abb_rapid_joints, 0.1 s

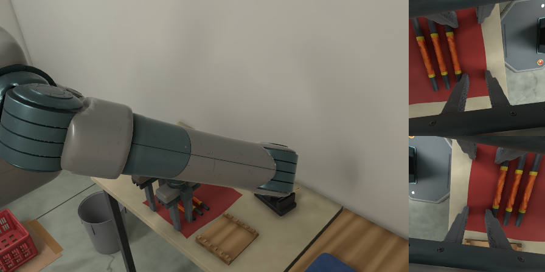R joints 60 25 -110 109 52 -71 5, 412 -80 14, 0 0 -100, 100 1 0, 36. L joints 39 21 -82 106 -139 91 171, 411 38 14, 0 0 -100, -100 0 0, 36. Torso joints 896. Base. Camera -64 -754 916, 54 61 -58, 72 -69 -6
T_ROB_R: MoveAbsJ [60.3,24.9,-110.3,108.5,51.9,-70.9,4.9], vmax, fine, tool0;
T_ROB_R: g_MoveTo 36.2;
T_ROB_L: MoveAbsJ [38.9,21.5,-82.0,105.8,-138.7,90.7,170.7], vmax, fine, tool0;
T_ROB_L: g_MoveTo 36.2;
Set_torso [896.5];
Set_base [0.0,0.0,0.0];

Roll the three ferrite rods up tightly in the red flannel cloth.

T_ROB_R: MoveAbsJ [60.1,24.9,-110.4,108.3,51.1,-70.5,5.0], vmax, fine, tool0;
T_ROB_R: g_MoveTo 31.2;
T_ROB_L: MoveAbsJ [38.8,21.6,-82.0,105.4,-139.0,90.1,170.4], vmax, fine, tool0;
T_ROB_L: g_MoveTo 31.2;
Set_base [0.0,-0.1,0.0];
